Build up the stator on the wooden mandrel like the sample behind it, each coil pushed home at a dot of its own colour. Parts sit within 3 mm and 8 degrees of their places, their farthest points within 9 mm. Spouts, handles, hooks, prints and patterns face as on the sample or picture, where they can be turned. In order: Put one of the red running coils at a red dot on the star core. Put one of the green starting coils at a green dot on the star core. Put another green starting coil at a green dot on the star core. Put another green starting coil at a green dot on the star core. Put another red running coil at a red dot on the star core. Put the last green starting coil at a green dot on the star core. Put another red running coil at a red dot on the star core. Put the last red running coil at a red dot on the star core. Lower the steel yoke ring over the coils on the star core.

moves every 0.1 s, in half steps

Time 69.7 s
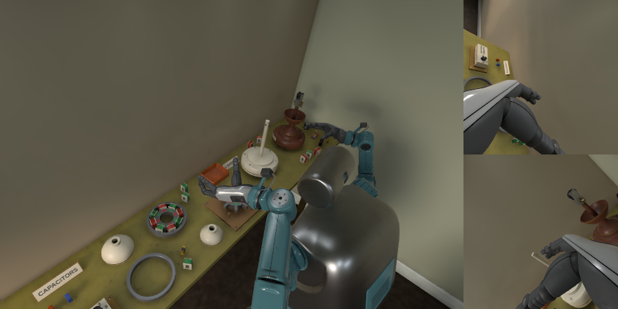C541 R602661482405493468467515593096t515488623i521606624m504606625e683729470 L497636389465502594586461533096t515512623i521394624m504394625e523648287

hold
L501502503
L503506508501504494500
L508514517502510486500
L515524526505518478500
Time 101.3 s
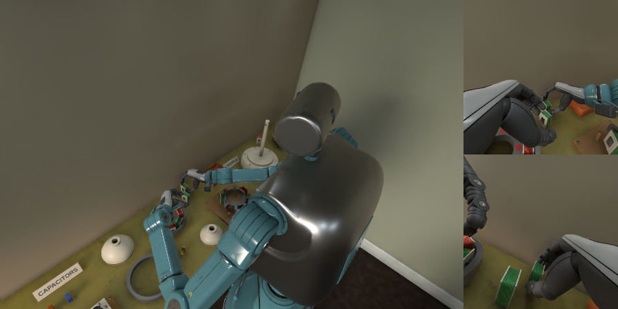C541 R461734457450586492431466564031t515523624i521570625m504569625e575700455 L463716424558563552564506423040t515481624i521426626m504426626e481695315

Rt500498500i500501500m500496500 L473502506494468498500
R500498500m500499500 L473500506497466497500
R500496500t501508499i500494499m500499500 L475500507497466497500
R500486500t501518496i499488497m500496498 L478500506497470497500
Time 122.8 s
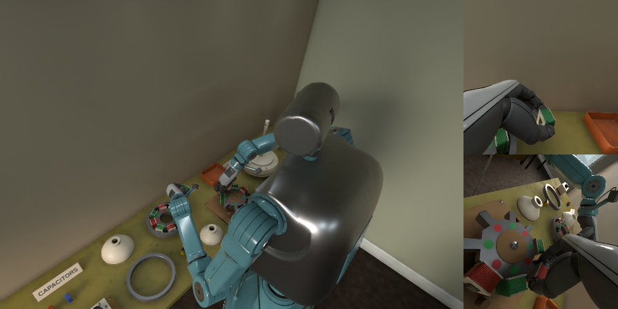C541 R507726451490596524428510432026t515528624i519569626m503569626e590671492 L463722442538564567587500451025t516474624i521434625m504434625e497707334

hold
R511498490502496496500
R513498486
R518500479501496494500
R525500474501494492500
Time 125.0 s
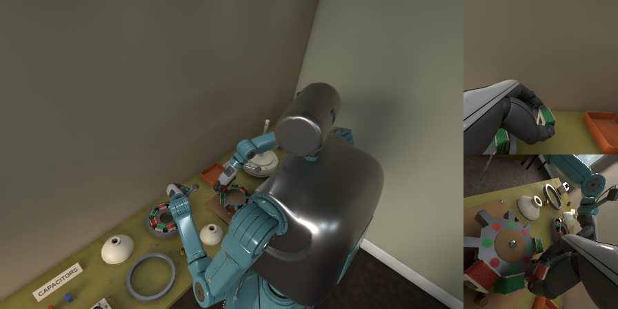C541 R506725452491597524428511431033t514526624i519573627m503574626e589671492 L463722442537564567587500451025t516474624i521434625m504434625e497707334

R478500521t500497500i501502499m500500499
R483500514i502499500m501497500
R490498509t501498501i502497500
hold
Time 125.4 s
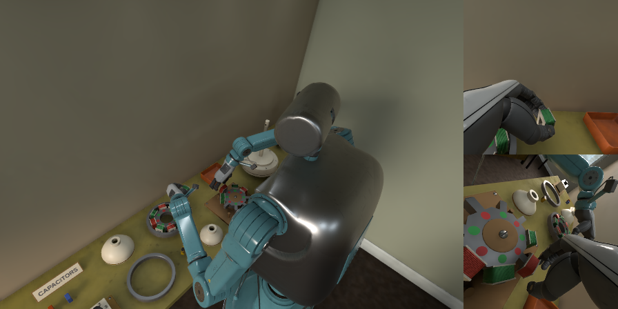C541 R502725455491597525428511431036t514523624i520574626m504573626e586670492 L463722442537564567587500451025t516474624i521434625m504434625e497707334

Ri501498499
hold
hold
R500502500494502498500t500506500i500493500m500494500 Lt501477493i500515496m500508497
R499502502486504492500t500512499i500489500m500488499
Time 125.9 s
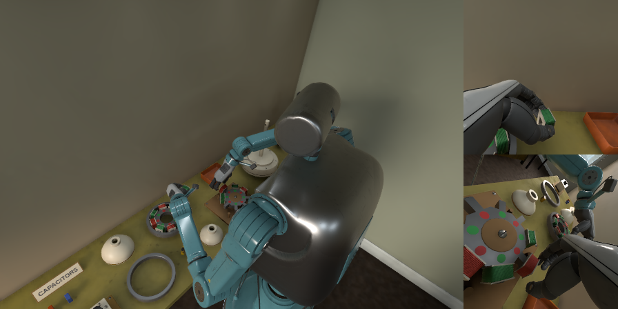C541 R502725455492597523428510432034t515523625i521571625m504572626e586670492 L463722442537564567587500451025t516474624i521434625m504434625e497707334

R498502504478506486500i500489500m500488499
R496502505472508484500t500505499i500498499m500498499
R497504503469510480500t501510497i500495498m500498499
R497504503468510479500t502517494i500490496m500496498
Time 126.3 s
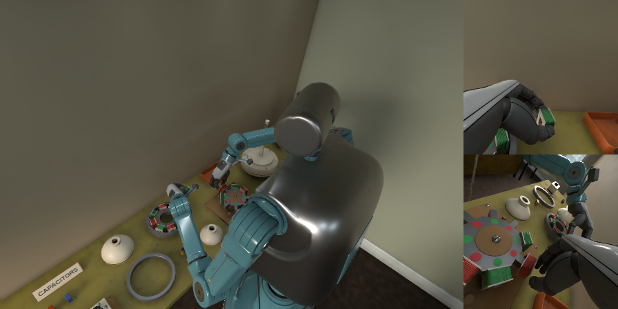C541 R502726455504600505425506434014t515533623i521562624m504563625e584670492 L463722442537564567587500451025t515474624i521434625m504434625e497707334

R498504504469508480500t502521493i499487496m500493498
R498504504469508482500t502515494
R501506503470510483500t501509497m500496499
R502504501472508484500t501502500i500496499m500499500
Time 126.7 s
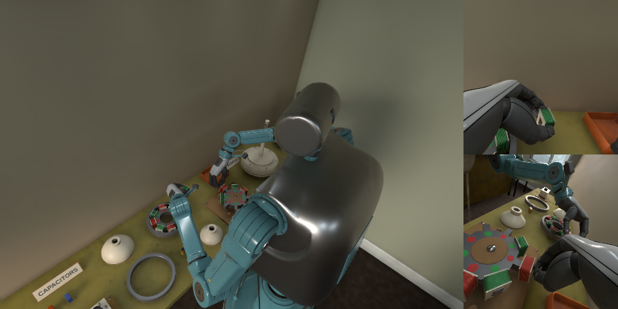C541 R502727455518597481421502438000t516547619i520556623m504556623e581672490 L463722442537564567587500451025t515474624i521434625m504434625e497707334

R506504496481506488500t499486505i501506503m500505503
R511502490490504493500t500491503i501504501m500503502
R518502484495502496500t499488504i501503502m500503502
R521502481t500492503
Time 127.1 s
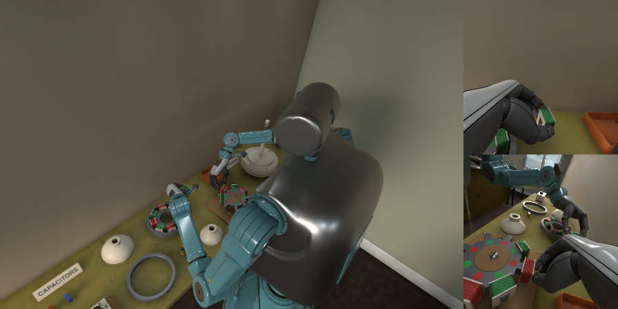C541 R504727453523593471419501441005t514539623i521560625m504559625e581673489 L463722442538564567587500451025t515474624i521434625m504434625e497707334

R521502481t501492502i501500501
R521500481t501494502 Lt503477493
R526502474t501495501
R531504468t502496501
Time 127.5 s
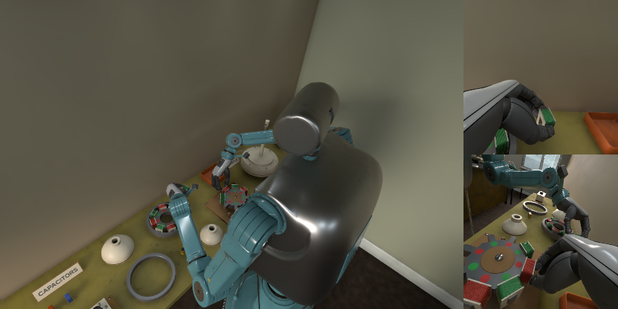C541 R506727452521593472418501442011t514534624i519561626m504559625e584673490 L462722443538564567587499451025t515474624i521434625m504434625e497707334

R532504466i502499500e514500504
Ri503498500
R519506476t505495501i503497500
R507506483i504496499
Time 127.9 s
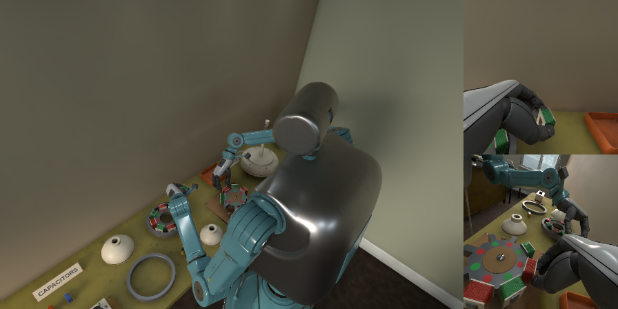C541 R506726452520594472418501443010t512535624i518562626m504559625e585673490 L462722443538564567587499451025t515474624i521434625m504434625e497707334

R499506493t506494501i504496499
R496504498t506495501i504496499
R499502497
hold
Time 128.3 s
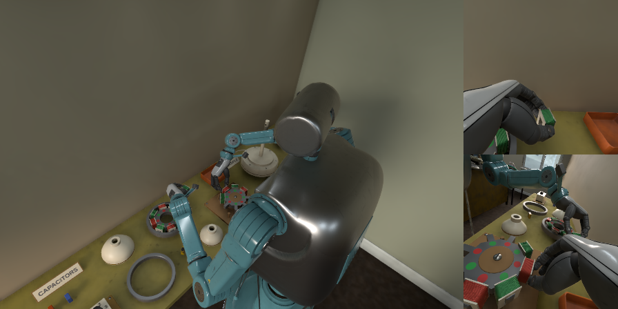C541 R505727453523593471419501441012t517532625i522559625m504559625e582673489 L463722442537564567587500451025t515474624i521434625m504434625e497707334

R504500495t502498501i501498500
Rt501499501
Rt501500501
R504496495t500493500i501505500m500506500 L500494496
R503490497t500486499i502513499m500512500 L497488488500498500500
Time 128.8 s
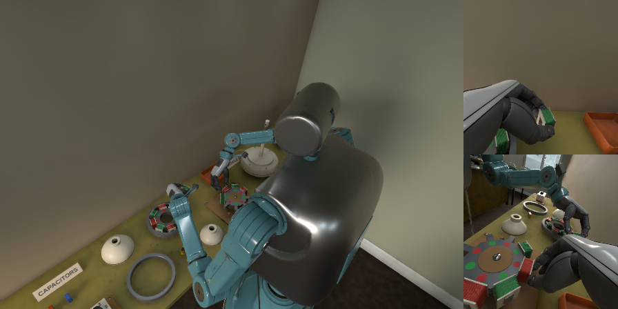C541 R504727453523593471419502441013t517532625i523559626m504560625e582673489 L462721442538564567587500451025t515474624i521434625m504434625e497707334

R501480498t500481499i502519499m500514500 L490476478500496500500
R501468498t499485499i501519499 L484464467500492500500
R501462498499504502500t498496500i498510500 L478452456500490500500
R507456494497510501500t498503500i497500500 L473444447498490499500
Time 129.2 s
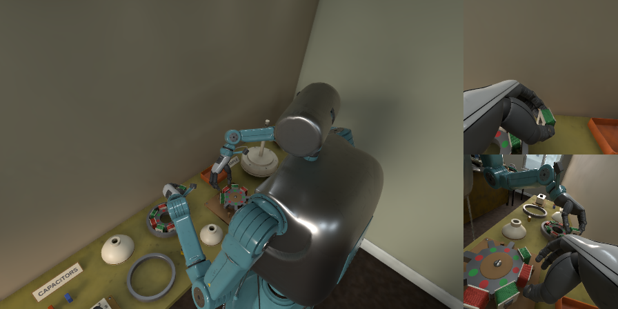C541 R505721452523593470419501441047t516514624i524579625m504574625e582671491 L459714436534564569590500456025t515474624i521434625m504434625e497706329

R517456490495516502500i497496501 L471442446498490499500
R526458481492522503500 L475448452500490500500
R535462474489528504500 L482460462500492500500
R542464468489532506500e574488515 L488470473500494500500
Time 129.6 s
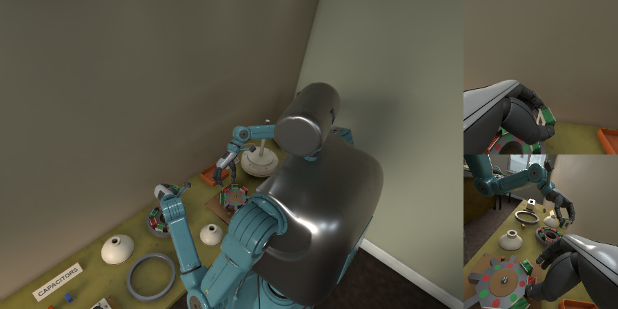C541 R510712448515592463411497455041t515519624i521575625m504574625e593669494 L454704425529565570593499462025t515474624i521434625m504434625e494704324

R543468471489534506500 L492482483
R538472477487534505500
R530478487487530505500
R523486497489526504500
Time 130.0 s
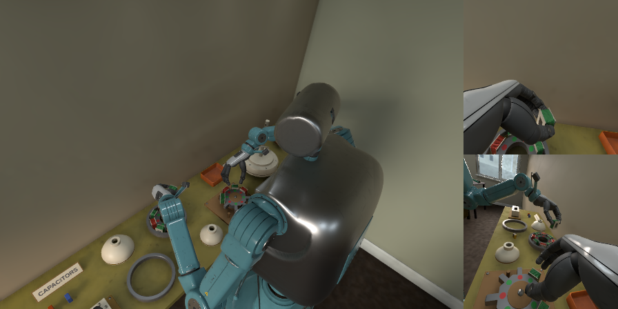C541 R517706443501588453403490478041t515519624i521575625m504574625e608667495 L453701423528565571593499463025t515474624i521434625m504434625e493704323

R514494504492522503500
R507500509495516502500
R502502510497508501500
R499502506
